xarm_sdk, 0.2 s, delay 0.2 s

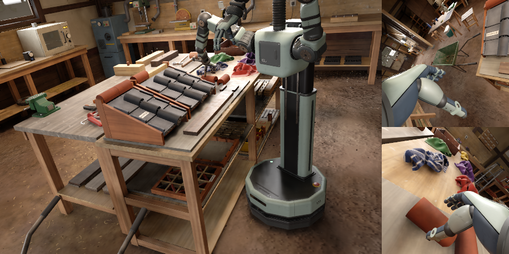R 54 -665 876, 5 -17 -99, -97 -26 0, 74, tips 12 -4 104, 18 83 105, 3 83 106, -11 83 102. L 518 119 1260, 0 0 -100, -100 0 0, 81, tips 13 10 103, 18 -89 104, 3 -89 105, -11 -90 102. Base. Camera 1297 1070 1516, -45 -77 -44, -82 56 -14
right.set_servo_cartesian([54.5, -665.2, 876.0, -179.8, -9.9, -74.9])
right.set_gripper_position(782)
right.move_thumb(12.2, -4.0, 104.4)
right.move_index(17.7, 82.7, 105.5)
right.move_middle(3.2, 82.8, 105.7)
right.move_ring(-10.5, 82.7, 101.9)
left.set_servo_cartesian([518.5, 118.6, 1259.9, 179.9, 0.1, -90.0])
left.set_gripper_position(850)
left.move_thumb(12.6, 10.3, 103.3)
left.move_index(17.7, -89.0, 104.3)
left.move_middle(3.4, -89.5, 105.3)
left.move_ring(-10.6, -90.1, 102.1)
base.move(0.0, 0.0, 0.0)

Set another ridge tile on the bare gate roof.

right.set_servo_cartesian([54.5, -662.4, 838.7, -180.2, -9.6, -74.9])
right.move_thumb(12.4, -3.3, 105.1)
right.move_index(17.7, 82.1, 105.5)
right.move_middle(3.3, 82.5, 105.7)
right.move_ring(-10.5, 82.5, 101.8)
left.set_servo_cartesian([518.7, 118.3, 1259.8, 180.0, 0.1, -90.0])
base.move(-0.1, 0.0, 0.0)
